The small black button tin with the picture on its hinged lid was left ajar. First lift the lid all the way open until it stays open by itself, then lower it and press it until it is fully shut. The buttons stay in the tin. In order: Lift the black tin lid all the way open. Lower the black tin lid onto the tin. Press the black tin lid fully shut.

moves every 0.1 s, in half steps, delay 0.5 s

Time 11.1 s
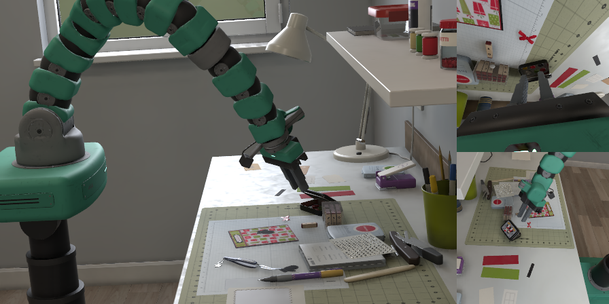C513 R532626683538589525445500584022e471520656

R509520507507498491500
R518540515512498483500
R520542517513498480500
R516534514513500480500
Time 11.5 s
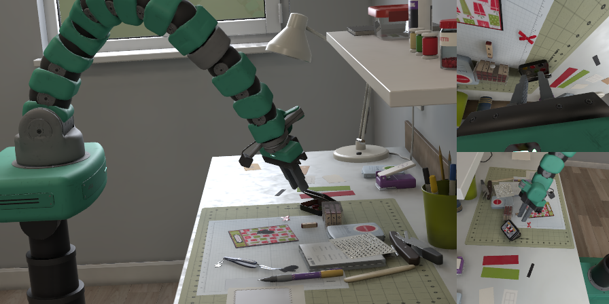C513 R532626683538589525445500583022e470520656

R515520512508502485500
R515506508503502490500
R513490508e515492506
R511476508e517476508
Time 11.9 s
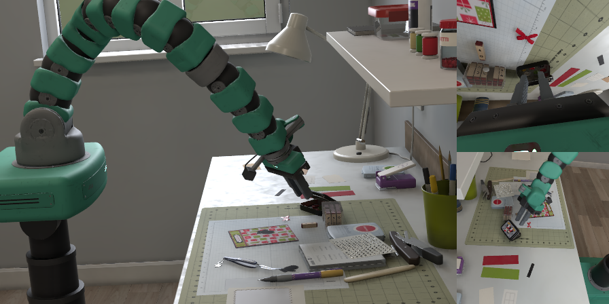C513 R536635686547582533443499582022e467534651

R515470512e518474515
R520470515e520474519
R524478515497500504500
R524486515495500509500
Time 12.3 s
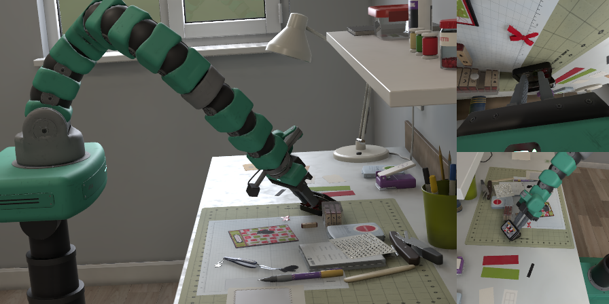C513 R539636688553577535444500583022e466539650

R530492520490500515500
R535500523487500520500
R537508527485500524500
R538512521483500522500
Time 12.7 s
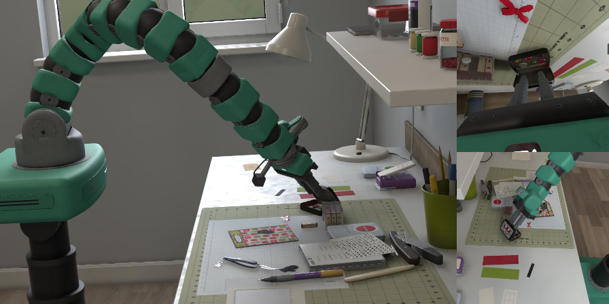C513 R543631691551579535444500583022e472533655

R527524522485500520500
R522528515488500517500
R513522510490500511500
R505512505493500507500
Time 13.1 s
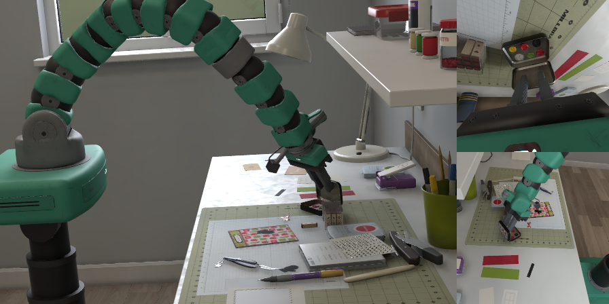C513 R551631695539588527444499583022e487526673

R500492500495500505500
R496474497497500504540
R496466499500500502540
R498468500500500500540
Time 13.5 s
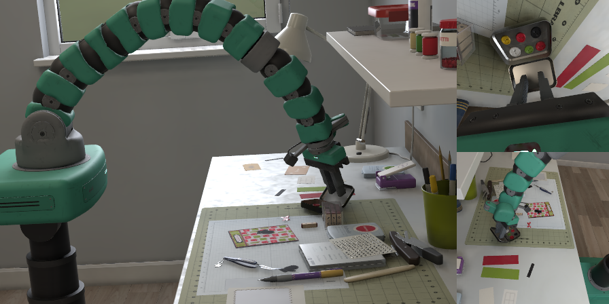C513 R556637700526595518444500583022e498529687

R500478500500500500540
R500484500500500500540
R500490500500500500540
R498494500500500500537
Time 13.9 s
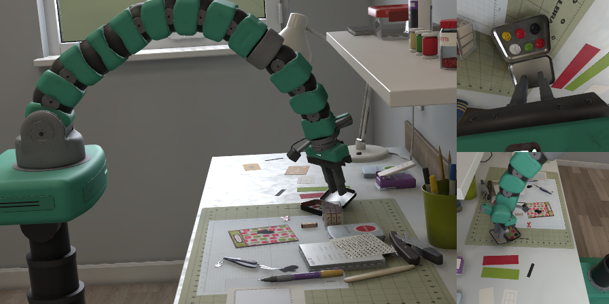C513 R556633700523596516444500583033e498526689

hold
hold
hold
hold
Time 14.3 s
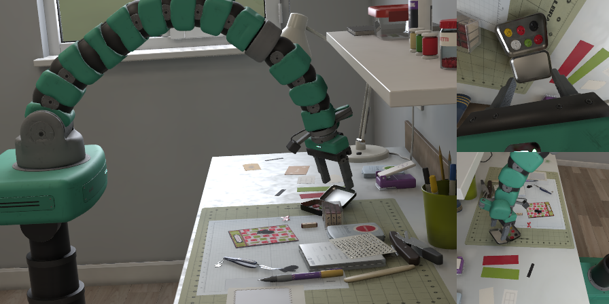C513 R556630700523596516444500583101e497524689

R506516503
R509534505500502500491
R509536505
R507526505500500498500
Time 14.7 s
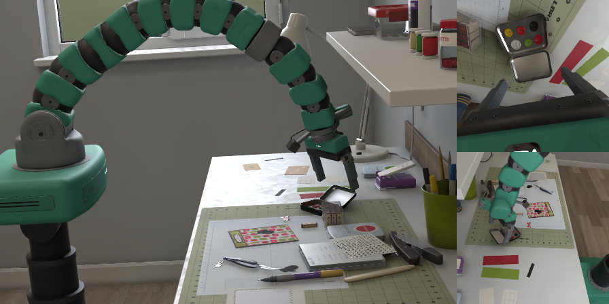C513 R556630700523596516444500583110e497524689

R506518503
R502510500500500500481
hold
hold
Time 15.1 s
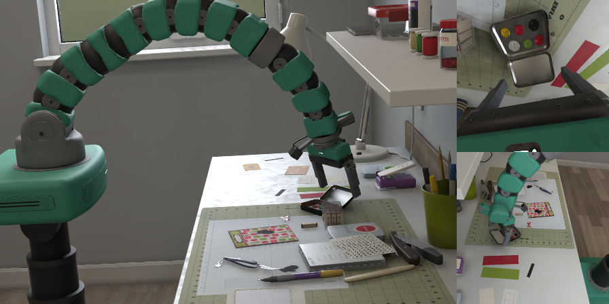C513 R558636700522596515445500583105e500529690

hold
R498498502501500496493
R496490499510500483504
R496480499520500470500
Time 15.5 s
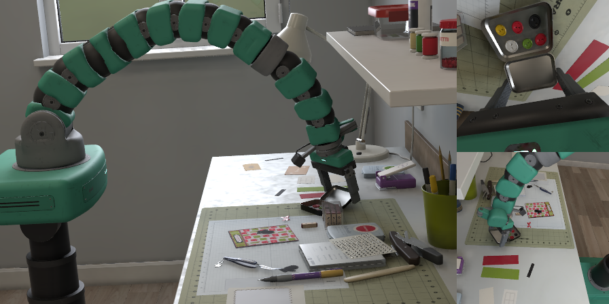C513 R559639701523596516445500583087e501532690

R494478497520500468500
R496484499516500474500
R496488497515500478500
R494488499515500478500e458528450
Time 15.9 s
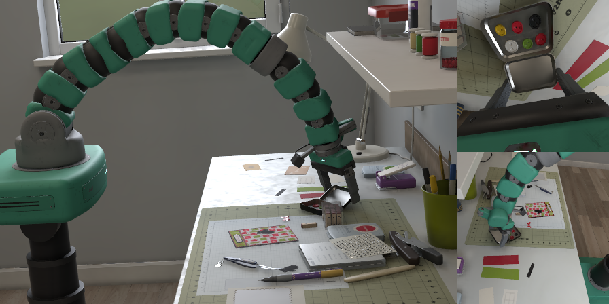C513 R559639701528594519444500583087e499531688

R492486499515500478500e456530452
R494490497513500480500e451538459
R494492497513500480500e456542464
R492494499515498480500e467538463
